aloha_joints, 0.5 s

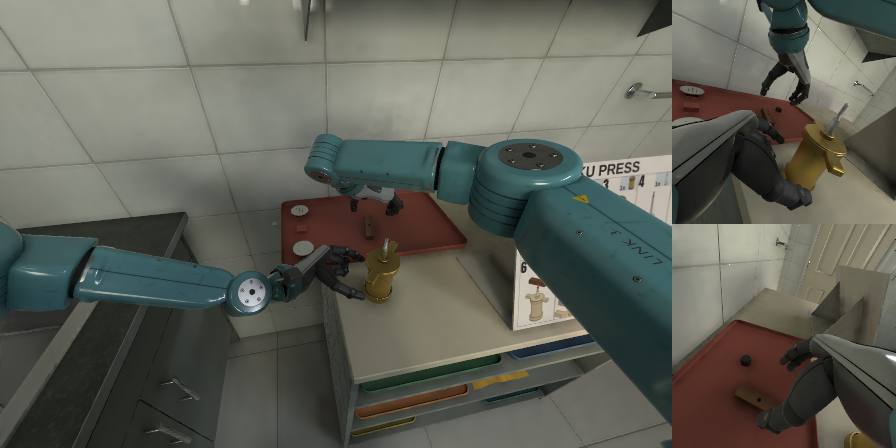R joints 105 11 -102 64 63 -107 160, 651 -190 94, 40 -9 -91, -21 -98 0, 74, tips 15 2 124, 24 91 125, 6 92 125. L joints 102 19 -124 103 143 24 23, 483 -115 56, -22 -88 -42, -97 25 -1, 52, tips 15 -1 124, 15 -93 125, 6 -43 74. Torso joints 232. Base. Head -10 40. Camera 183 -15 455, 75 -13 -64, -17 -98 0
[1.785, 0.333, -2.167, 1.801, 2.492, 0.412, 0.410, 0.54, 0.015, -0.001, 0.124, 0.015, -0.093, 0.125, 0.006, -0.043, 0.074, 1.827, 0.190, -1.773, 1.118, 1.093, -1.868, 2.791, 0.77, 0.015, 0.002, 0.124, 0.024, 0.091, 0.125, 0.006, 0.092, 0.125, 0.232, 0.000, 0.000, 0.000, -0.175, 0.699]

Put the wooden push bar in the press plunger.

[1.784, 0.333, -2.166, 1.801, 2.491, 0.412, 0.410, 0.54, 0.015, -0.001, 0.124, 0.015, -0.093, 0.125, 0.006, -0.043, 0.075, 1.827, 0.190, -1.774, 1.121, 1.092, -1.868, 2.790, 0.72, 0.015, -0.010, 0.124, 0.016, 0.104, 0.124, 0.006, 0.045, 0.087, 0.232, 0.000, 0.000, 0.000, -0.174, 0.699]
